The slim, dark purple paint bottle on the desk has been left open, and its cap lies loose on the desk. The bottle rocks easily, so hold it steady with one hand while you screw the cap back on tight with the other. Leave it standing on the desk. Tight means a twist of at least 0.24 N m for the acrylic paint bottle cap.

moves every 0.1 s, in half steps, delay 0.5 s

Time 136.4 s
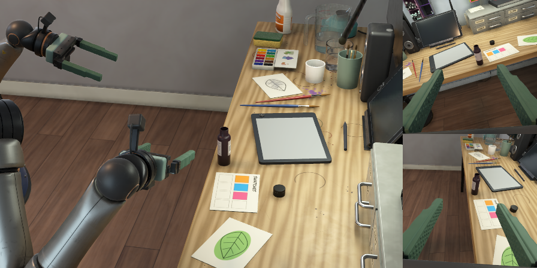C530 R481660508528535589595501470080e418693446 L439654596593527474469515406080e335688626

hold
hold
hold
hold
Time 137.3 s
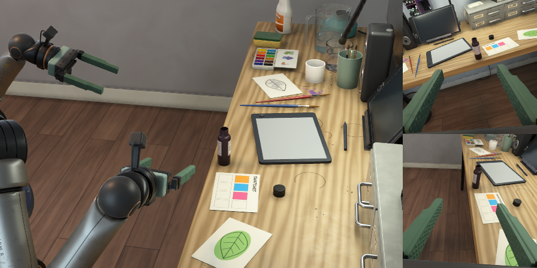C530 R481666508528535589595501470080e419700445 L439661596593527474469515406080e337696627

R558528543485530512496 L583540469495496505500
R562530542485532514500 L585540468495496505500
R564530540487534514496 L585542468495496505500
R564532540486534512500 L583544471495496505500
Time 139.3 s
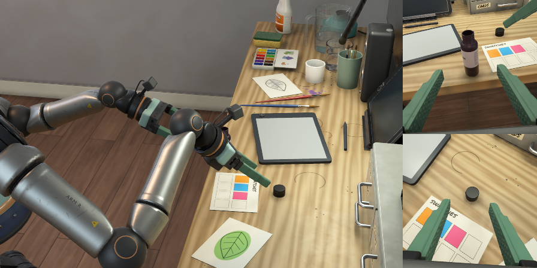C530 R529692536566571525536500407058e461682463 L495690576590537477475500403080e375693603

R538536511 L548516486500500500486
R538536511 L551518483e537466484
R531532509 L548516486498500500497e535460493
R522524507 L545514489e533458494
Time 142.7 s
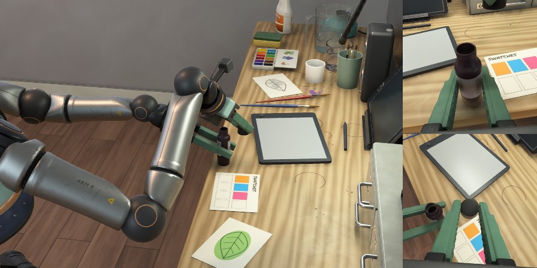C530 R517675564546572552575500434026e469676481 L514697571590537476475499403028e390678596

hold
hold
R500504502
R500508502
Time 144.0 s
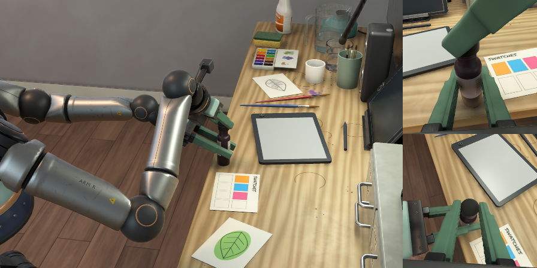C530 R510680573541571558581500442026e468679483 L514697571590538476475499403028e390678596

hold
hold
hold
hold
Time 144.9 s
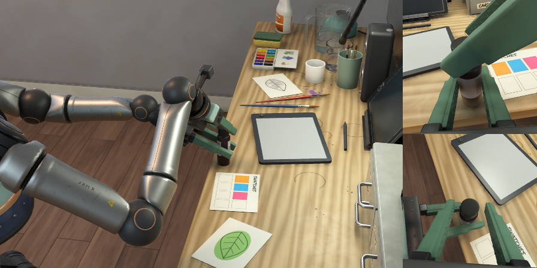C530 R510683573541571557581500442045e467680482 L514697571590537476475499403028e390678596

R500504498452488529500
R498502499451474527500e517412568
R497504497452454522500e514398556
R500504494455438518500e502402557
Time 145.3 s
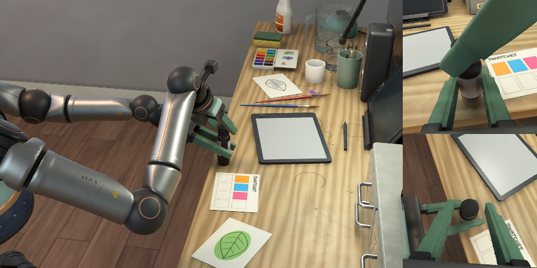C530 R510683572535580549581500442045e469677486 L514697571590537476475499403028e390678596

R503502495465424509500
R503500497480416501500
R502502500489410499500
R500500500496412499500
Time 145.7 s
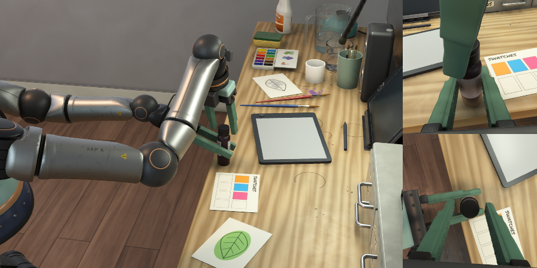C530 R509684572508598516592499460045e474655506 L514697571590537476475499403028e390678596

R500500500498410499500
R502500500500410500500
R500500500500410500500
R500500500500408500500
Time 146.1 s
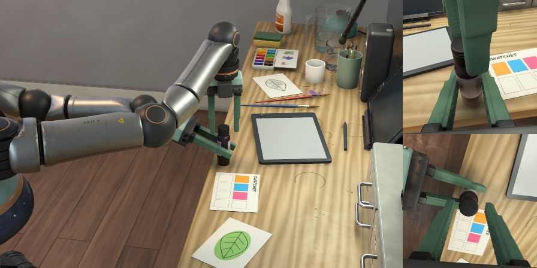C530 R509684571500600500599500512045e473646514 L514697570590538476475499403028e390678596

R500500500500410500500
R502500500498410500500
R500500500498412499500
R499502502500420498500
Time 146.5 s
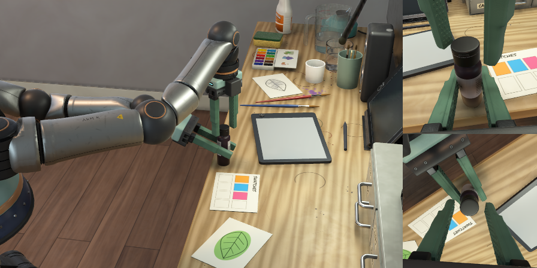C530 R509684572501600500562500579045e473644513 L514697571590537476475499403028e390678596

R500500500500438500500
R500500500500458500500
R500500500500480500500
hold
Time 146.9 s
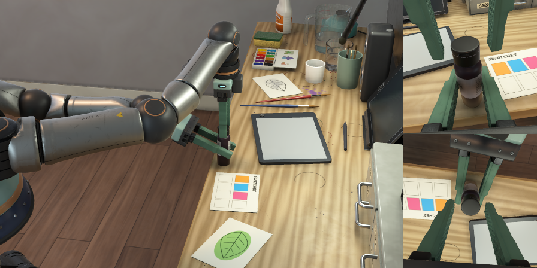C530 R509684572501600500499500600045e473642513 L514697571590537476475499403028e390678596

hold
hold
R498502500499500502491
R496502501499500502474
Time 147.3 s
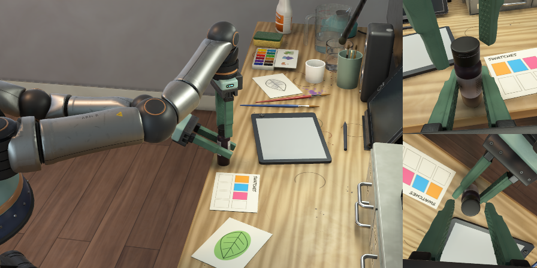C530 R509684572501600501466500594045e474642512 L514697571590537476475499403028e390678596

hold
hold
hold
R500500500500502500500
R500502500500516500500
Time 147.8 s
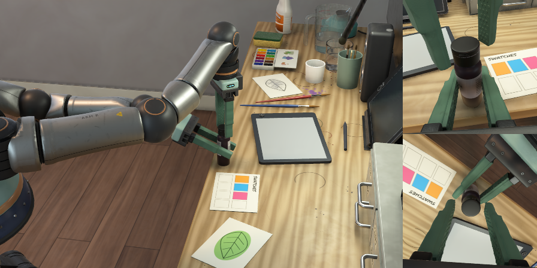C530 R509684572500600500466500594034e473642513 L514697571590537476475499403028e390678596

R500502500500534502490
R500502500500558502500
R500502500500580500500
R500502500500594500500
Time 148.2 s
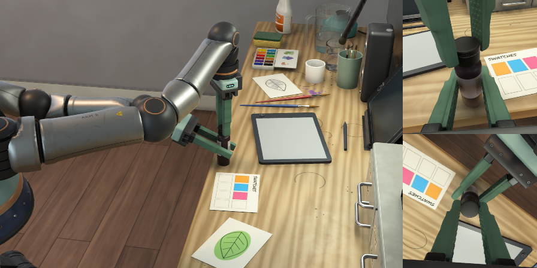C530 R509684572500600500466500594026e473642513 L514697571590537476475499403028e390678596

R500502500500598500500
R500502500500602500500
R500502500502600500500e499512502
R500502500502602500500
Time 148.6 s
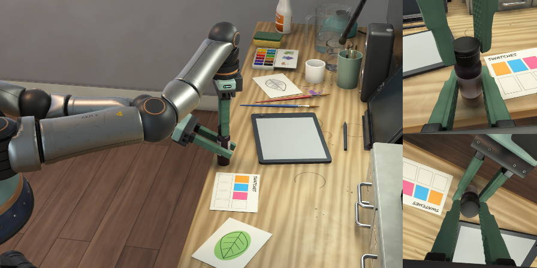C530 R509684572499600500491500600026e473642513 L514697571590538476475499403028e390678596

R500502500502602501500
R500502500500600502500
R500502502500600500500
R500502502502600500500
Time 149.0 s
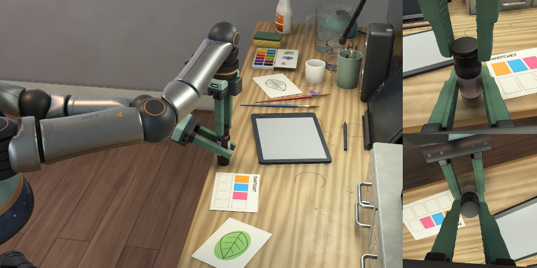C530 R509684572499600499568501574026e473644514 L514697571590537476475499403028e390678596

R500502500502602500500
R500502500502602500500
R500502500500602500500
R500502502500602500500
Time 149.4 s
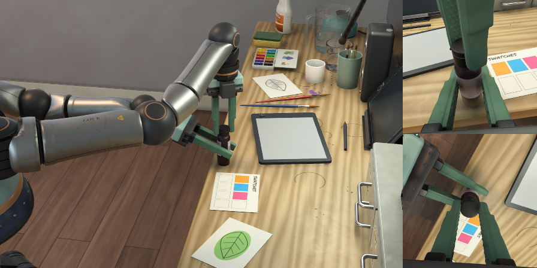C530 R509684572499600499600501506026e473645514 L514697570590538476475500403028e390678596

R500502502502602500500
R500502500502600500500
R500502500500602500500e501496498 L502500500500500500500
R500502500500602500500
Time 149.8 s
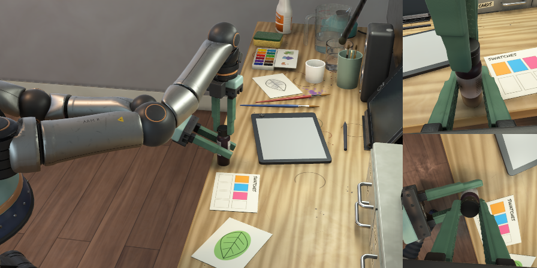C530 R508685572499600500576501435026e473646515 L514697570590537476475500403028e390678596

R500502500500600500500
R500502500500598500500
R500500500500594500500
R500500500500588500500e501496498
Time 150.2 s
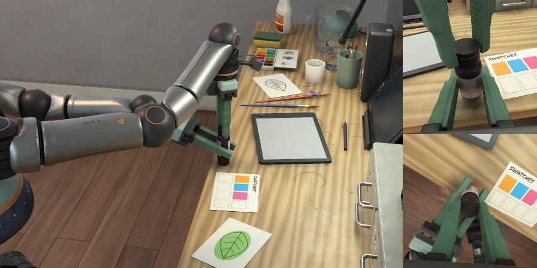C530 R508685572499600500509500400026e472646515 L514697571590537476475500403028e390678596

R500500500500578500500 L500500500
R500500500500564500500
R500500500500554500500
R500500500500538500500
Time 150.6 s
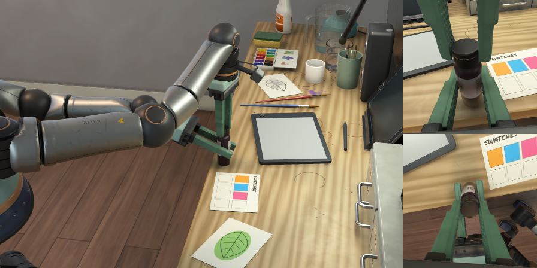C530 R509685572499600500439499421026e472647515 L514697571590537476475500403028e390678596

R500500500500524500500
R502500501500518500500
hold
hold
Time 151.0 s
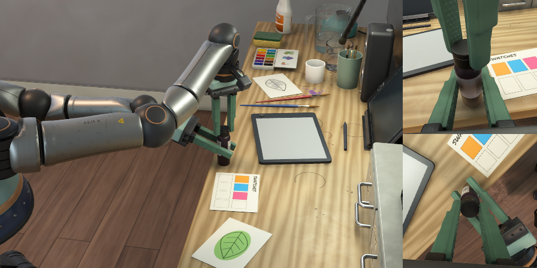C530 R509685572499600500406499465026e472647515 L514697571590537476475499403028e390678596

hold
R504500501501510498519
hold
R502500500500506500500
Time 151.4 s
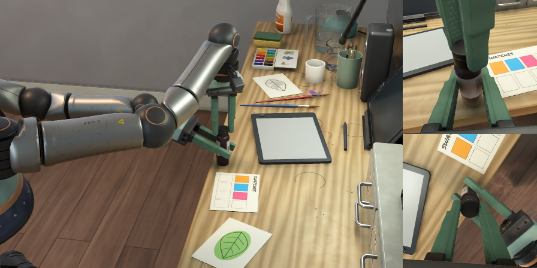C530 R508685572498600499403498475026e472647515 L514697570589537473471499404028e390678597

hold
hold
R500500500
R500498500500500500503 L500500500500500500540
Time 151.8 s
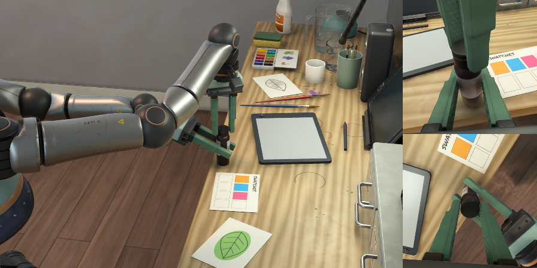C530 R509685572499600500402499478038e472647515 L514697571590537476474499403028e390678596

R500492500 L500500500500500500540
R500482500500500500510 L500500500500500500540
R500474498 L500500500500500500540
R499468494500500500510e504476493 L492496502500500500534
R498462490 L479492505
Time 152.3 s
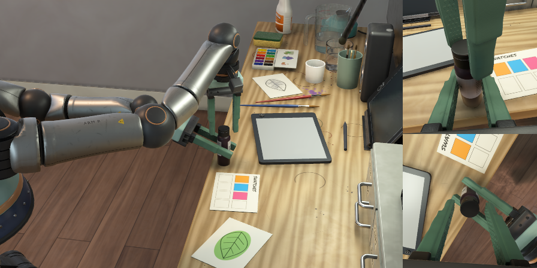C530 R509685572499600500402499479045e472647515 L514697570590537476475499403028e390678596

R496462484500500500510 L460484512
R493466479 L440476517
R493472473500500500506 L429472520
R492478469e511470454 L429470520
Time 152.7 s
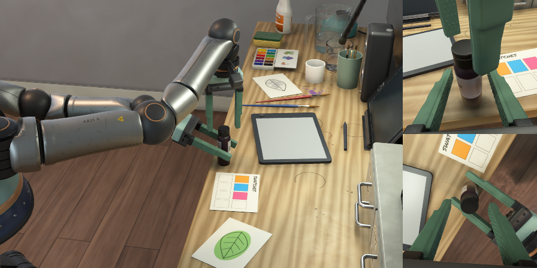C530 R508681572499600500402499479059e473643515 L514696570590537476475499403060e390679597

R492486469e512464450 L442476515
R492490469e508486459 L459482510
R493498479e506496474 L479490505
R496500484e503496481
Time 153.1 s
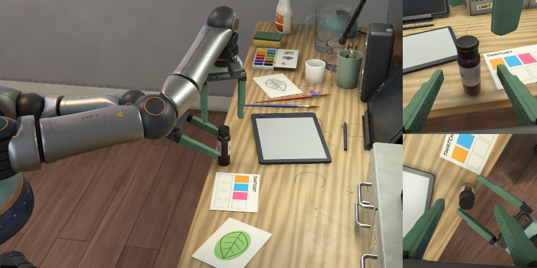C530 R507673568499600500402499479078e474640511 L504692573590537477475499403080e381687605

R498498492e501494489
hold
hold
hold
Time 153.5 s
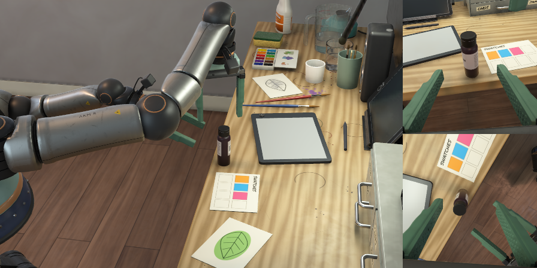C530 R506670561500600500402500479080e476636502 L493688576590537477475499403080e374690610

hold
hold
hold
hold
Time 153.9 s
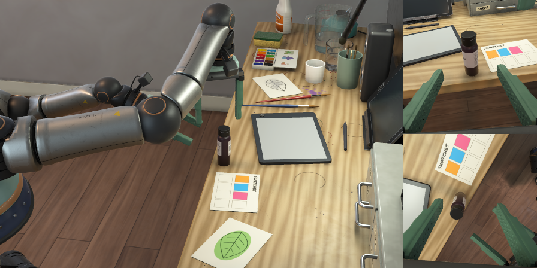C530 R505669560499600500402499479080e476635500 L492687577590537476475499403080e374690610

hold
hold
hold
hold
